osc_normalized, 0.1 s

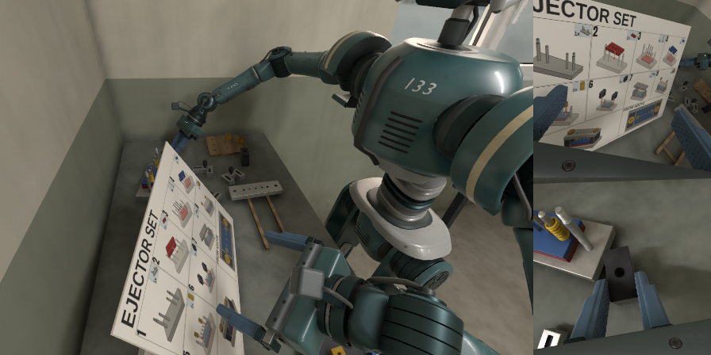R 528 -510 904, 64 21 -74, 31 -95 -1, 28. L 429 189 1093, 52 -75 -40, -71 -64 28, 110. Base. Camera 502 408 1424, -28 -76 -58, -95 30 7

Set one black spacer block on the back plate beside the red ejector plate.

[0.006, 0.002, 0.050, 0.000, 0.000, 0.000, 0.99, 0.000, 0.000, 0.000, 0.000, 0.000, 0.000, -1.00, 0.000, 0.000, 0.000]
